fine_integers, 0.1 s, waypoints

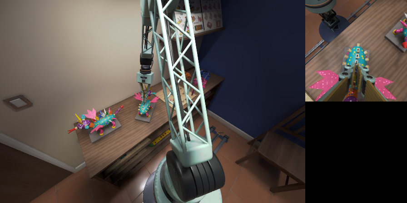R 618 -206 202, -16 22 -96, 81 59 0, 5. Camera 44 159 832, 56 -45 -70, -63 -78 0
61770,-20605,20169,-13128,-25779,-1799,459

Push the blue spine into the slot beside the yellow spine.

61770,-20606,19969,-12928,-25897,-1801,2
